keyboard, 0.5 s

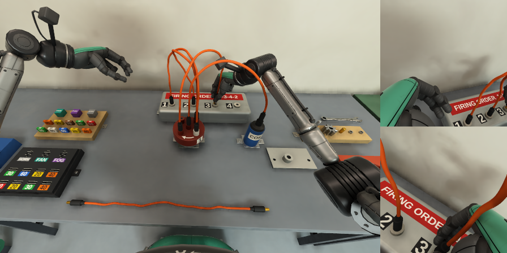R 101 383 492, -29 96 -2, -14 -2 99, 9, tips 16 35 125, 24 56 125, 7 62 126, -10 41 59, -22 40 53. L -208 261 449, 71 70 -6, -11 3 -99, 23, tips 15 -28 124, 24 -66 125, 6 -66 125, -10 -40 66, -21 -39 59. Base. Camera 498, 0 75 66, 100 0 0

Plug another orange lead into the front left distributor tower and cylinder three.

R> z11 thumb 0 -6 0 index 0 8 0 middle 0 4 -1 ring 0 0 2 little 0 -2 2 L> x1
